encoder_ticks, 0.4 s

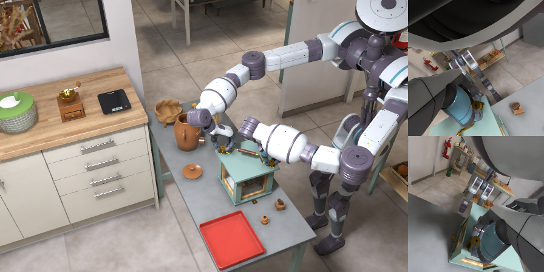R joints 91 15 -89 50 112 -110 -131, 740 -82 231, 0 -1 -100, -98 17 0, 17, tips 21 40 152, 34 77 155, 9 78 154. L joints 84 31 -84 91 111 -107 -115, 565 90 228, -1 1 -100, 100 2 -1, 19, tips 22 -38 153, 33 -76 154, 9 -77 154. Torso joints 559. Base. Camera 1320 1166 1514, -27 -70 -66, -93 37 -1
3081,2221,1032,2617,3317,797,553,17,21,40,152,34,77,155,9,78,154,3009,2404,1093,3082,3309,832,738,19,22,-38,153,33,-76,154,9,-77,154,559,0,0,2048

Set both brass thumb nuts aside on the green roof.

3089,2229,1040,2632,3326,796,581,2,24,60,146,32,67,152,9,68,150,3018,2468,1086,3113,3362,993,940,4,23,-54,148,33,-71,152,8,-69,151,558,0,0,2048
